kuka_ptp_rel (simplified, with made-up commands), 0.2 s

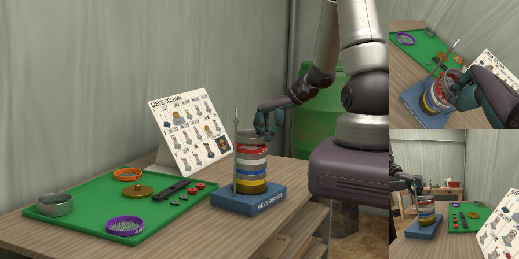R joints 51 25 -5 127 -93 -45 40, 380 -214 218, 18 4 -98, 97 16 18, 2, tips 16 34 124, 21 51 126, 4 52 124, -13 51 122, -27 50 109. Torso joints 775. Base. Camera -113 1058 551, 48 -84 -23, -87 -50 0

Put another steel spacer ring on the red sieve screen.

PTP_REL {A1 -0.19, A2 0.00, A3 0.02, A4 0.02, A5 -0.11, A6 0.29, A7 0.27}
GRIP(0.0)
